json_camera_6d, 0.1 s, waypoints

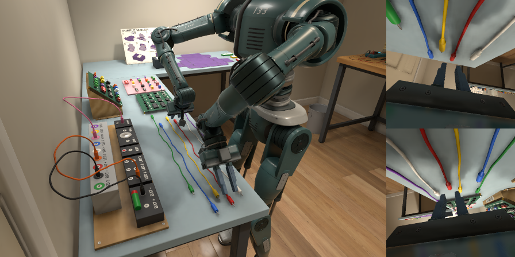R -80 -60 1159, -25 31 92, -93 18 -31, 22. L 105 175 726, 26 93 -24, 94 -18 30, 22. Base. Camera 1365, 0 -88 -48
{"right": {"position": [-0.080, -0.060, 1.159], "rotation": [0.262, 0.933, -0.247, -0.933, 0.179, -0.313], "gripper": 0.022}, "left": {"position": [0.105, 0.175, 0.726], "rotation": [-0.237, 0.305, 0.922, 0.936, -0.182, 0.301], "gripper": 0.022}, "base": [0.000, 0.000, 0.000]}

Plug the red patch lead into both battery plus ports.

{"right": {"position": [-0.080, -0.049, 1.165], "rotation": [0.258, 0.933, -0.250, -0.935, 0.176, -0.307], "gripper": 0.022}, "left": {"position": [0.105, 0.186, 0.732], "rotation": [-0.239, 0.304, 0.922, 0.936, -0.181, 0.302], "gripper": 0.022}, "base": [-0.001, 0.000, 0.000]}
